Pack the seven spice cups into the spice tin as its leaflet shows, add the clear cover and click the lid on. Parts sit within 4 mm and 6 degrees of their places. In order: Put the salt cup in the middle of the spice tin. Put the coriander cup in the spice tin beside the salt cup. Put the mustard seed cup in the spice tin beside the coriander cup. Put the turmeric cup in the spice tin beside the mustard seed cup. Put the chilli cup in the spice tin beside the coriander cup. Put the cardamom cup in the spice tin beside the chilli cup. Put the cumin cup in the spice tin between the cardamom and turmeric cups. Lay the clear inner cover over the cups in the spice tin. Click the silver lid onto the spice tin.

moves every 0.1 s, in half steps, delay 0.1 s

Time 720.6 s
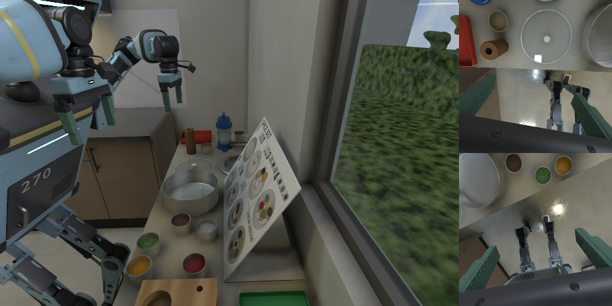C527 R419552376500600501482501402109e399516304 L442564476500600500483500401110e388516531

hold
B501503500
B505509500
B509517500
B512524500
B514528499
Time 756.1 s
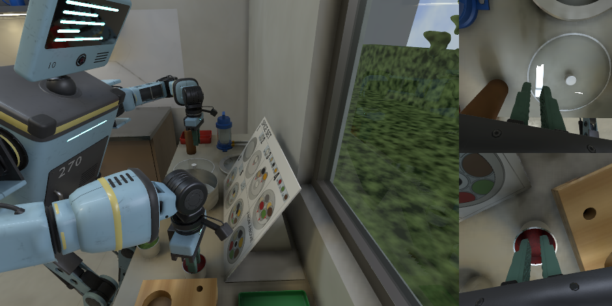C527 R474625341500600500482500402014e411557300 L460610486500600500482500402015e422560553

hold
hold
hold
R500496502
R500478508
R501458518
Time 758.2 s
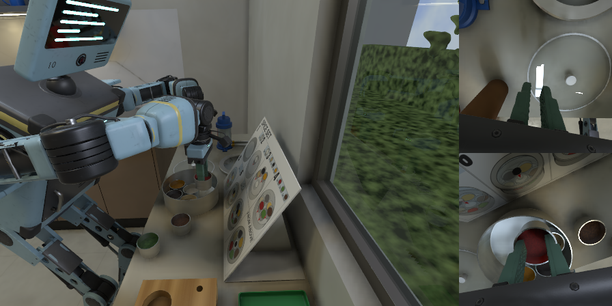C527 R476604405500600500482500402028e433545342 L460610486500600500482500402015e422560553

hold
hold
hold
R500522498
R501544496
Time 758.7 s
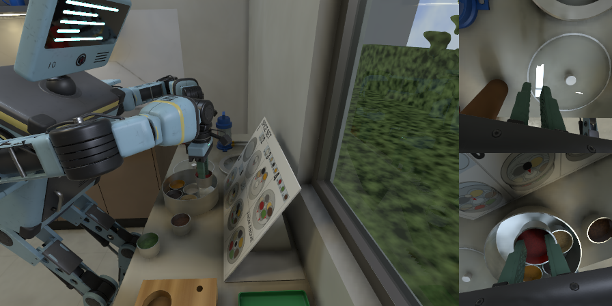C527 R476605408500600500482500402028e434547344 L460610486500600500482500402015e422560553

R501556496
R500558498
R500552500
R500542500
R500530500
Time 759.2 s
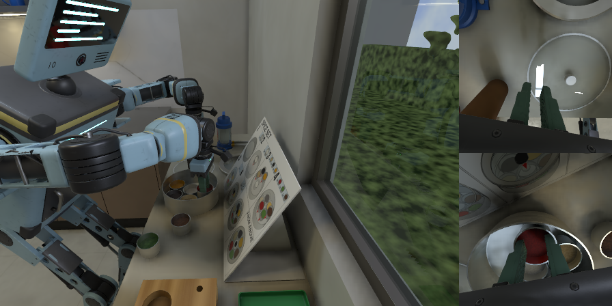C527 R476619408500600500482500402028e434553344 L460610486500600500482500402015e422560553

R500522500
R500510500
hold
hold
R500500500500500500490
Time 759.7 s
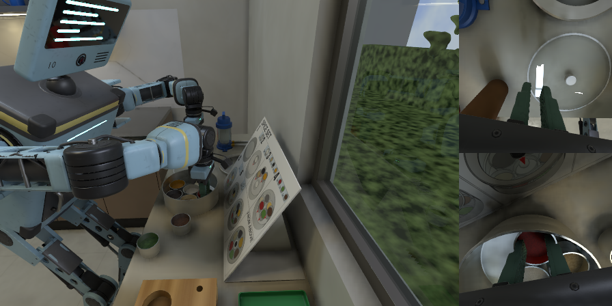C527 R476624408500600500482500402028e435556344 L460610486500600500482500402015e422560553

R500500500500500500490
R500500500500500500490
R500500500500500500497
R498486498
R497460495
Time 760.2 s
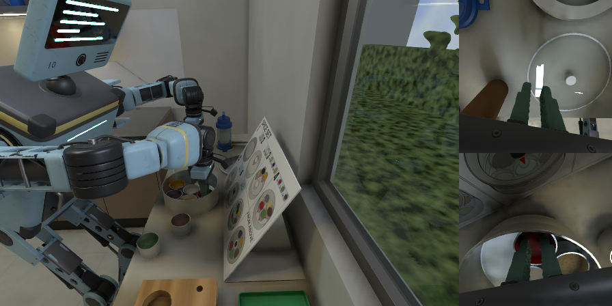C527 R476624407500600500482500402015e435556344 L460610486500600500482500402015e422560553

R489438484
R474428464e484452456
R460438441e474454434
R447466425 L500500500
R439490413
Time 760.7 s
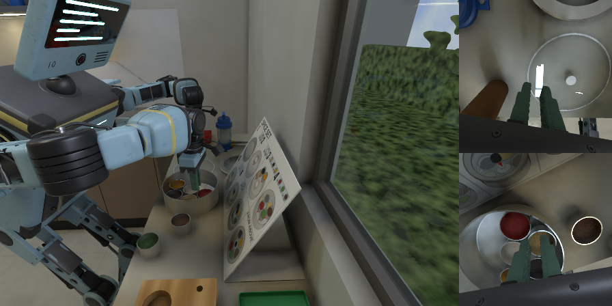C527 R469608398501600500482500402015e431547334 L460610486500600500482500402015e422560553

R438508411
R437518413
R439526415e443512414
R441534417e441512423
R445536418e438516429
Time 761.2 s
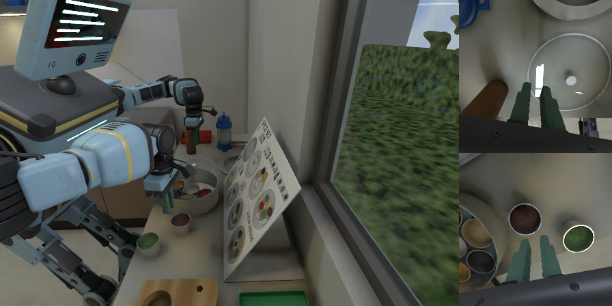C527 R452612374501600500482500402015e417547309 L460610486500600500482500402015e422560553

R452532432e443520438
R465526450e455516457
R479518470
R490508488
hold
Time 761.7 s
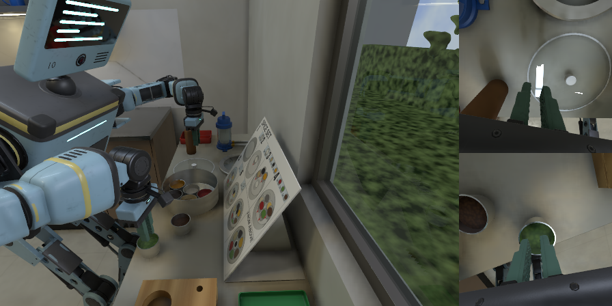C527 R442619360500600500482500402015e404551294 L460610486500600500482500402015e422560553

hold
R500514500
R500526498
R500528498
R500522500
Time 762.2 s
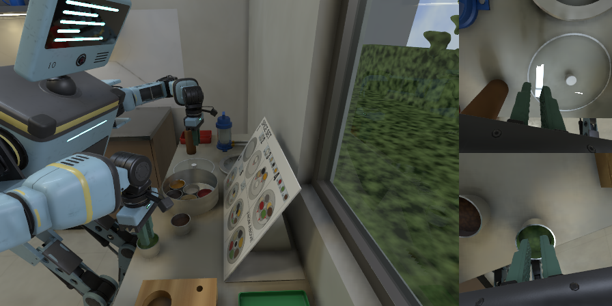C527 R442622359500600500482500402015e404553294 L460610486500600500482500402015e422560553

R500514502
hold
R500500500
hold
R500498500500500500515
hold
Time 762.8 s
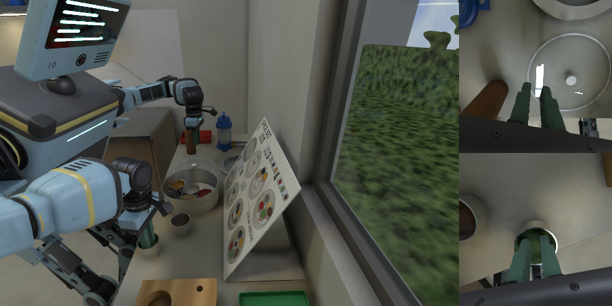C527 R442625360500600500482500402015e404555294 L460610486500600500482500402015e422560553

R500500500
hold
R500498500
R504478509
R512456521
R523442541e530466532 Le500502500
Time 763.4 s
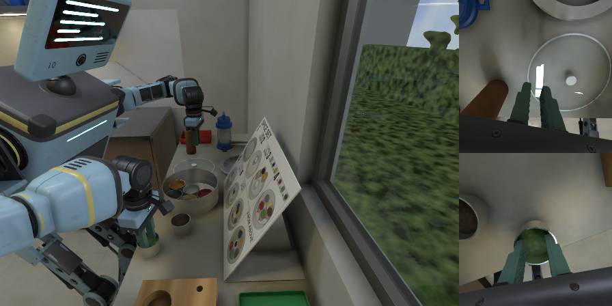C527 R442623360500600500482500402028e405554295 L460610486500600500482500402015e422560553

R531438561e545460550
R539446575e555468564
R543456582e556476570
R544470586e556484578
R548478591e553488584
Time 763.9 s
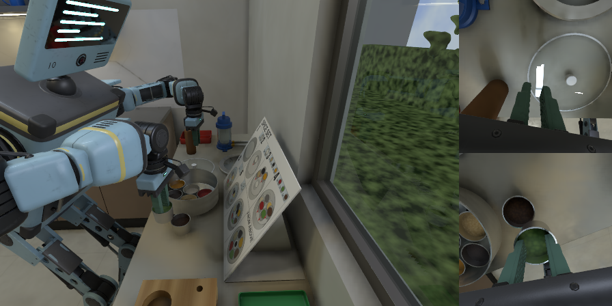C527 R451608377500600500482500402028e417545309 L460610486500600500482500402015e422561553

R548490591e548494587
R550494591e544500590
R549496593e537500593
R548500591
R546502588
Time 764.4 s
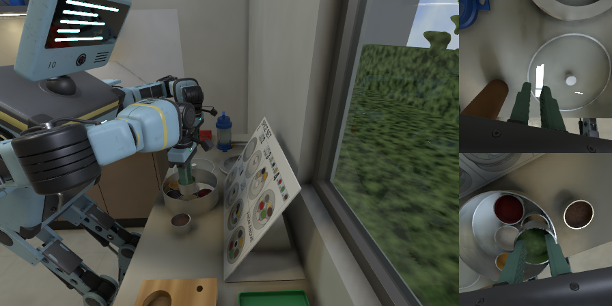C527 R466605405499600500482500402028e432544340 L460610486500600500482500402015e422560553

R545500584
R534500566
R524500543
R514500521
hold
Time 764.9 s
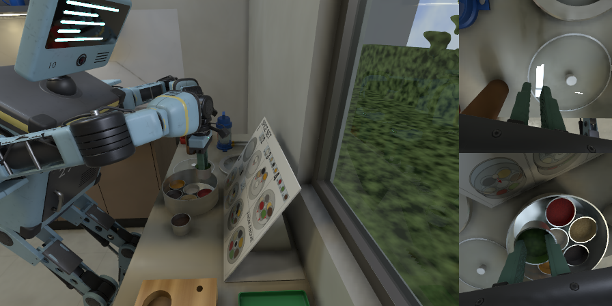C527 R475605422499600500482499402028e435546357 L460610486500600500482500402015e422560553

hold
hold
R500500500
R500504500
R500522500
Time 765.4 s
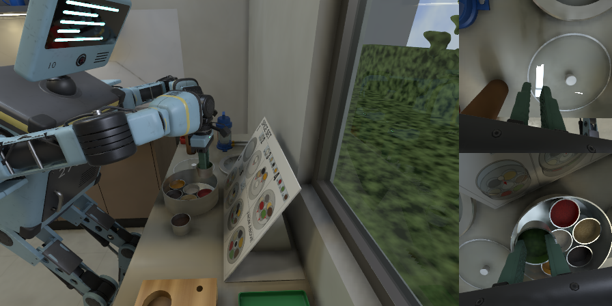C527 R475605423500600500482500402028e435547358 L460610486500600500482500402015e422560553

R500540500
R500554500
R502560500
R500554500
R500542500
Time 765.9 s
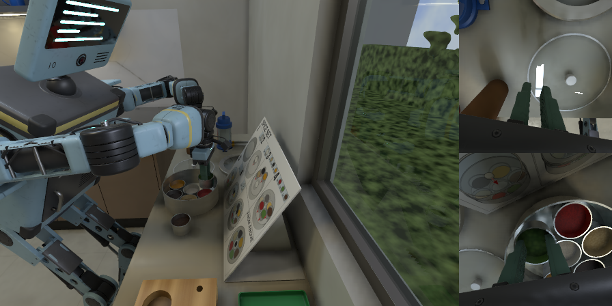C527 R476618423500600500482500402028e436553358 L460610486500600500482500402015e422560553

R500530500
R500518500
R500510500
hold
hold
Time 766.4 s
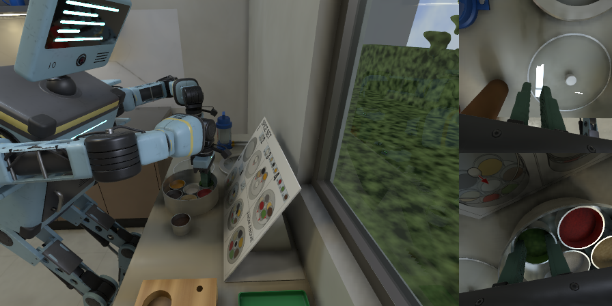C527 R475624423500600500482500402028e436557358 L460610486500600500482500402015e422560553

R500500500500500500490
R500500500500500500490
R500500500500500500490
R500500500500500500497
R500496500
R499474496
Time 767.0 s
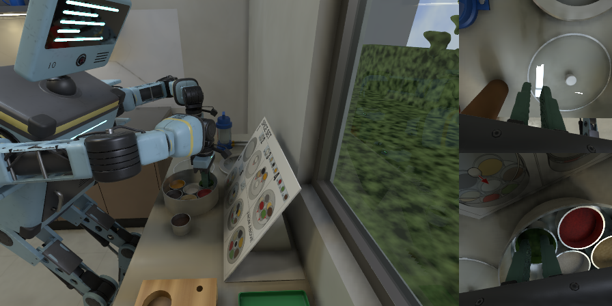C527 R476624423500600500482500402015e436557358 L460610486500600500482500402015e422560553

R494450487e497462485
R487438461e494454458
R478440435
R470460413
R466484402
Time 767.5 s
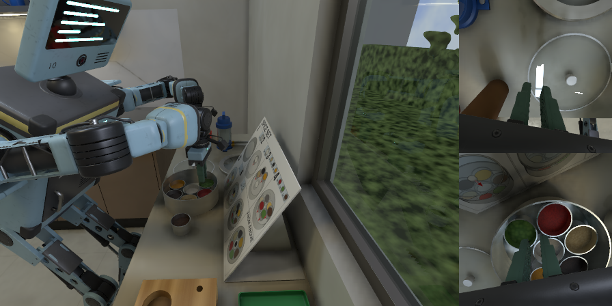C527 R473611415500600500482500402015e435548348 L460610486500600500482500402015e422561553

R465498397
R465506397
R468522404e462504413
R472536415
R479540439
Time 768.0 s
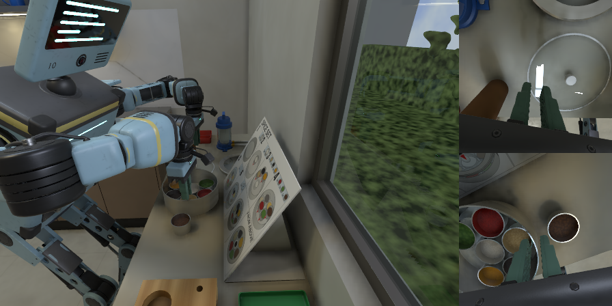C527 R463611388501600500482500402015e426547321 L460610486500600500482500402015e422560553

R488540465
R494522487
hold
R500500500
hold
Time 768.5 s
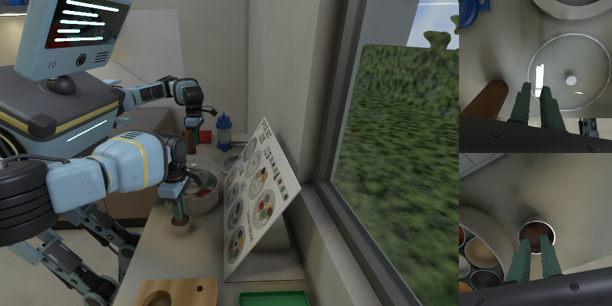C527 R460618379500600500482500402015e421550313 L460610486500600500482500402015e422560553

R500504500
R500516500
R500528498
R500528498
R500522498
R500514500
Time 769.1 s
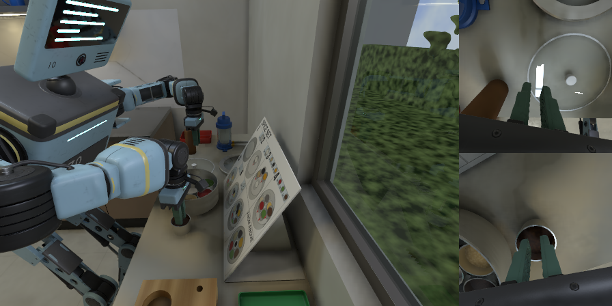C527 R460623378500600500482500402015e422553313 L460610486500600500482500402015e422560553

hold
hold
hold
R500498500500500500515
hold
hold
